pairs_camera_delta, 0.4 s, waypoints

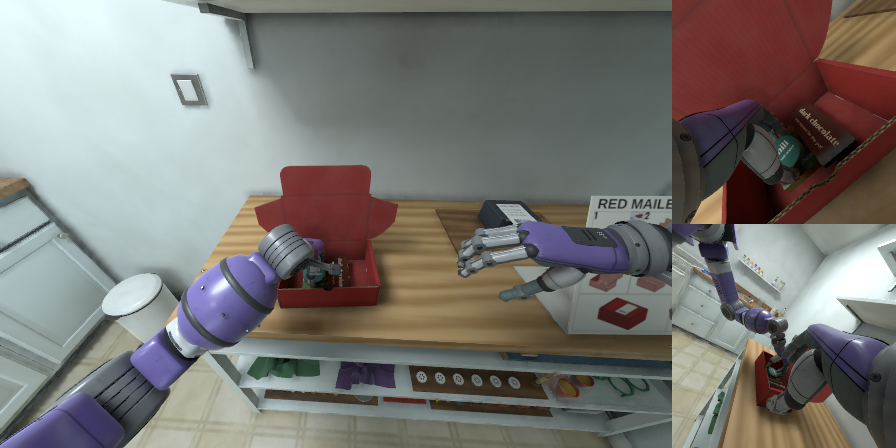R 227 86 333, -48 58 66, -84 -53 -14, 67, tips 15 6 124, 21 88 126, 4 88 125, -13 88 121. L -52 125 575, 0 75 66, -14 65 -74, 50, tips 15 -13 124, 21 -78 126, 3 -79 125, -13 -73 122. Base. Head -3 39. Camera 501, 0 -78 -63

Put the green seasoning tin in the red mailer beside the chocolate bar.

R: position x=-6 y=-7 z=+9 rotation rx=-6.1 ry=+1.6 rz=+8.6 grip=+2 thumb thumb_x=+0 thumb_y=+0 thumb_z=+0 index index_x=+0 index_y=+1 index_z=+0 middle middle_x=+0 middle_y=+0 middle_z=+0 ring ring_x=+0 ring_y=+0 ring_z=+0 | L: position x=+0 y=+0 z=+0 grip=-13 thumb thumb_x=+1 thumb_y=+0 thumb_z=+0 index index_x=+0 index_y=-1 index_z=+0 middle middle_x=-1 middle_y=+0 middle_z=+0 ring ring_x=+0 ring_y=-1 ring_z=+0 | base forward=+0 left=+0 turn_left=+0.0 | head pan=+0.1 tilt=+0.0
